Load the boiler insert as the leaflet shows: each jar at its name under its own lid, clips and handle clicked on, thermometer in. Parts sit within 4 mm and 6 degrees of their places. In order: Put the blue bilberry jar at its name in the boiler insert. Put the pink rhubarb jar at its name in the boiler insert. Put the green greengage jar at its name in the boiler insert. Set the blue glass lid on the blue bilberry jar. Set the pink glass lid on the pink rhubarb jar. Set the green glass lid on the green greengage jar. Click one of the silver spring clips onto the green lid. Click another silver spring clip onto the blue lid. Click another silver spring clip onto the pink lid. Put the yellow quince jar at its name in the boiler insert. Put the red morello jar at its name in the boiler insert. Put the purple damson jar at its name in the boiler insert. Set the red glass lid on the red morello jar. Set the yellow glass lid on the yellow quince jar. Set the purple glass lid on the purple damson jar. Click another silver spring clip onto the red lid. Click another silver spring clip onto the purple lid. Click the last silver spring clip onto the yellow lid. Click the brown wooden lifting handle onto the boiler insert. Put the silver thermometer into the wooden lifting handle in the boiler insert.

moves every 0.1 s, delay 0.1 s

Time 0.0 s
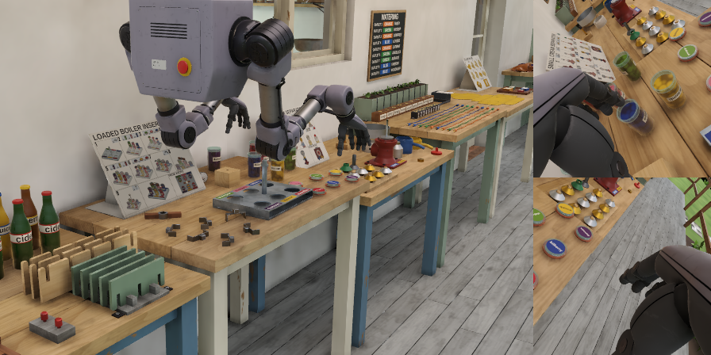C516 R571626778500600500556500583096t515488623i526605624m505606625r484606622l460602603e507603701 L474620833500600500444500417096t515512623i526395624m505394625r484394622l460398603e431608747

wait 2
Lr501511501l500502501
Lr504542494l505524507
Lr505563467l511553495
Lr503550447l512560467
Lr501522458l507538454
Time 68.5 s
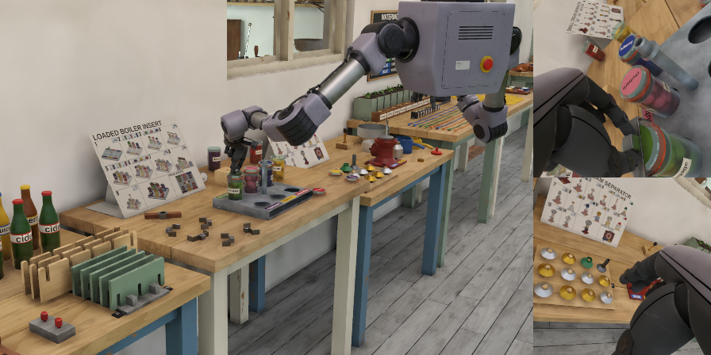C516 R655598867497600506456494589096t515488623i526605624m505606625r484606622l460602603e695606790 L475643772477596517472510405006t513468624i522438626m505456563r488457556l472460551e522585675

L499486499500499500500
L495478492499495495500t500505500i500496499m500500501
L491474484499490489500t501507500i501494499m500501505r500502504l500501504
L485485475500488487500t501507500i500494500m500502507r500501505l500501505
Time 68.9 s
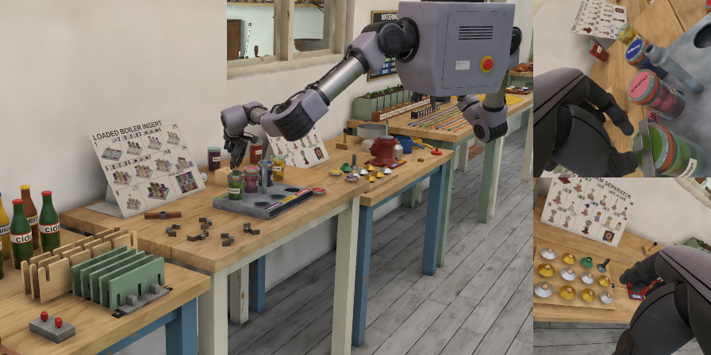C516 R655598867497600506456494589096t515488623i526605624m505606625r484606622l460602603e695606790 L475637770479596515475510404009t513470624i522436625m505456563r488457556l472460551e518579672

L482500468500488487500m500501507r500501505l500501505
L482510466499488487500m500500506r500501506l500501505
L482515467499488487500t501501500
L485518468500488487500r500501504l500501503
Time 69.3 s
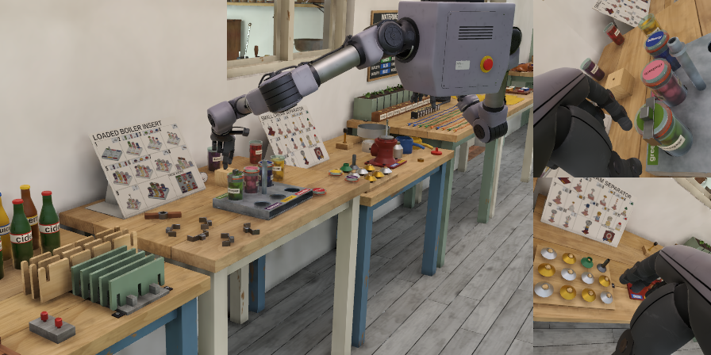C516 R654598867497600506456494589096t515488623i526605624m505606625r484606622l460602603e695606790 L467636756498599512498512401017t514476624i522431625m505457573r489459563l473462558e510559666

L488520467500487487500
L493521466499487487500
L499522466499488487500
L504522467499489487500
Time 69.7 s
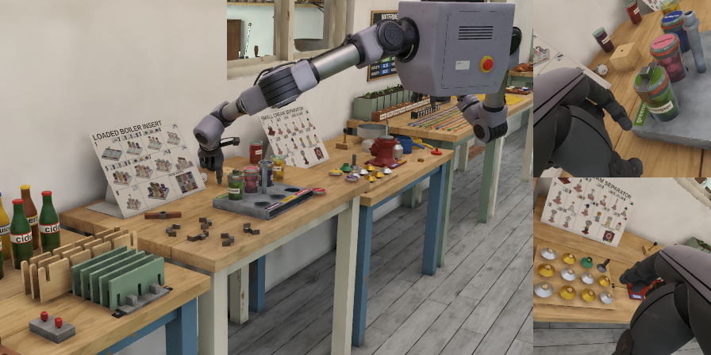C516 R655598867497600506456494589096t515488623i526605624m505606625r484606622l460602603e695606790 L463644743513598513517510402018t515477624i522431625m505457574r489460566l473463559e510558665

L509522468499488488500
L515522469499488487500
L518521471499488487500m500500501
L521520473499488487500
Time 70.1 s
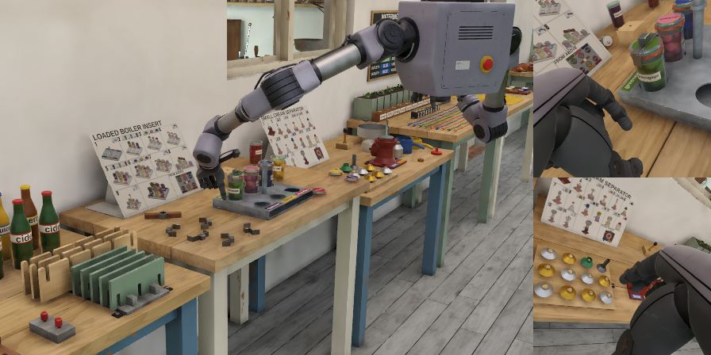C516 R655598867497600506456494589096t515488623i526605624m505606625r484606622l460602603e695606790 L468654729529594516536504407018t515477624i522431625m505457574r489460566l473463560e512559662

L523519474499488487500
L524519475499488488500
L523519476499489488500
L520516479499491489500
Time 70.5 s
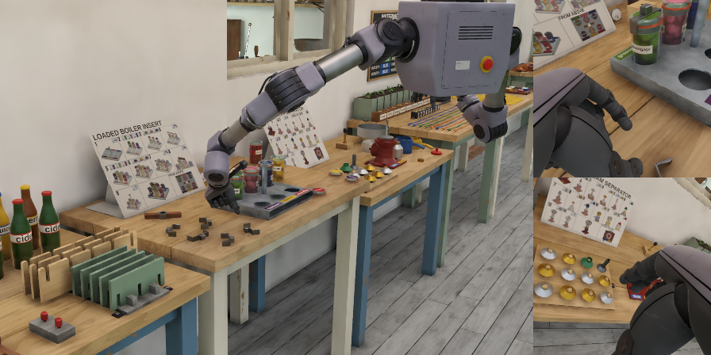C516 R655598867497600506456494589096t515488623i526605624m505606625r484606622l460602603e695606790 L478662718543588521553495415018t515477624i522431625m505457575r489460566l473463560e515560658

L515512484500493492500
L508506491500496496500
hold
hold
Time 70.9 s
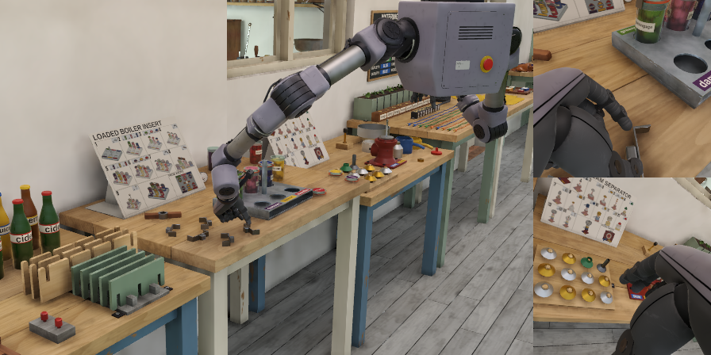C516 R655598867497600506456494589096t515488623i526605624m505606625r484606622l460602603e695606790 L485667711551582526561488421018t515477624i522431625m505457575r489460566l473463560e518563655

hold
hold
hold
L500500501
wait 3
L499512500t500498500i500503500
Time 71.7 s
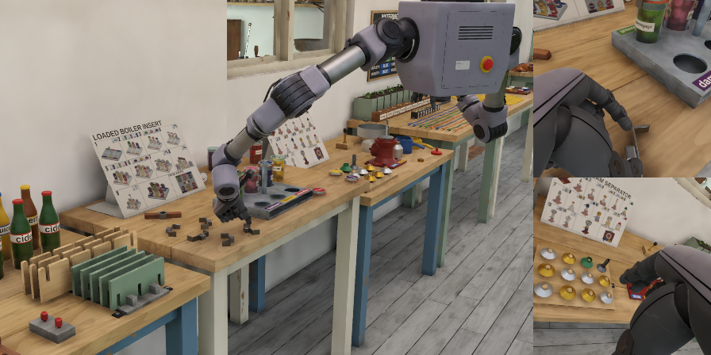C516 R655598867497600506456494589096t515488623i526605624m505606625r484606622l460602603e695606790 L485667711551582526560488421018t515477624i522431625m505457575r489460566l473463560e518563655

L499523500t500496500i500504500
L502520501i500504500
L500510501499500500500t500497500i500505500
L499503500t500497500i500505500
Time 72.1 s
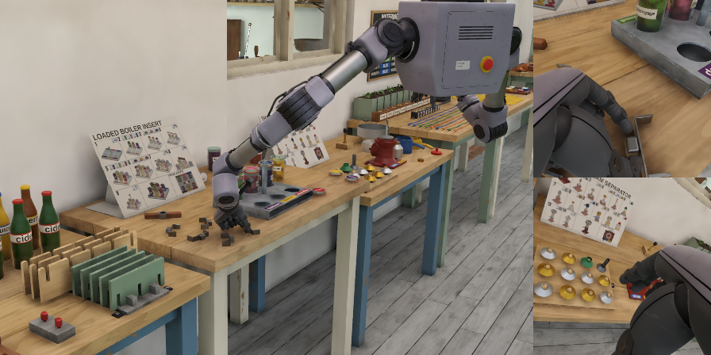C516 R655598867497600506456494589096t515488623i526605624m505606625r484606622l460602603e695606790 L485674711551582526560488421013t515473624i522434625m505457575r489460566l473463560e522572657

Li500505500
Lt500497500i500505500
Lt500497500i500505500
Lt500499500i500501500
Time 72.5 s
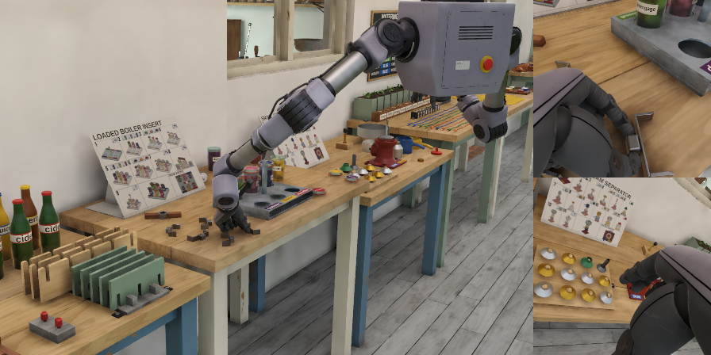C516 R655598867497600506456494589096t515488623i526605624m505606625r484606622l460602603e695606790 L485675711551582526560487421008t515471624i522440626m505457575r489460566l473463560e523573657

L500501500t500497499i500504498m500500499
Lt500493498i499508497m500500497r500500498l500500498
Lt501489497i499511496r500500497
Lm500500497l500500497
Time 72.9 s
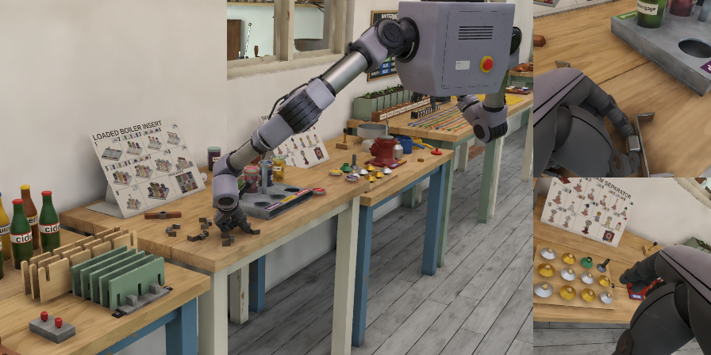C516 R655598867497600506456494589096t515488623i526605624m505606625r484606622l460602603e695606790 L485675711551582526560487421006t515470624i521442625m505457573r489460565l473463559e523573657

L500499499i499510496m500500497r500500497
L500494499m500500497r500500497l500500498
L499488503500501501500m500500497l500500498
L495478518500507504500m500500497r500500497l500500498
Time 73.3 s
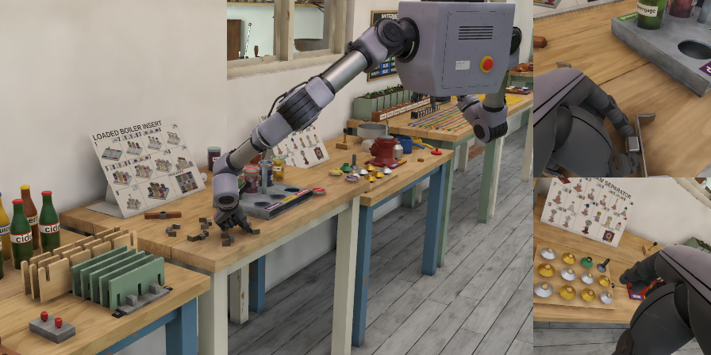C516 R655598867497600506456494589096t515488623i526605624m505606625r484606622l460602603e695606790 L485672711551582525560487421005t514470624i521442625m505457568r489460561l473463555e521570656

L492470534501513507500
L490468543501516509500m500500497r500499497l500499498
L490471543501516510500
L491473543502515511500
